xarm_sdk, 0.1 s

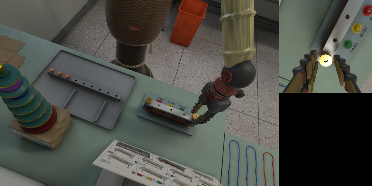R 689 293 111, -1 0 -100, -97 -24 1, 36. Base. Camera 1016 -1 743, -53 8 -84, -6 99 13
arm.set_servo_cartesian([689.4, 292.8, 111.4, 179.5, 0.1, -75.8])
arm.set_gripper_position(232)
base.move(0.0, 0.0, 0.0)

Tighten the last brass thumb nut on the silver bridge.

arm.set_servo_cartesian([689.8, 292.2, 111.4, 179.6, 0.2, -46.9])
